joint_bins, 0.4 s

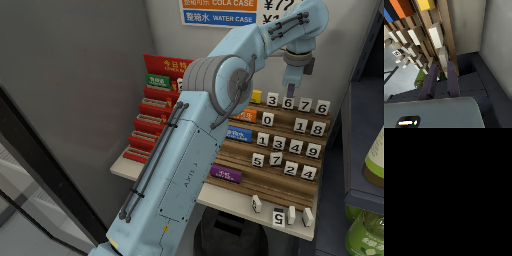R joints 4 58 -26 42 -10 100 38, 728 -148 231, 0 -1 -100, 100 0 0, 20. Torso joints 575. Base. Camera 78 -176 678, 63 36 -69, 41 -91 -11

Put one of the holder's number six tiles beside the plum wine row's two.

126 127 129 140 134 113 133 71 128 128 128 128
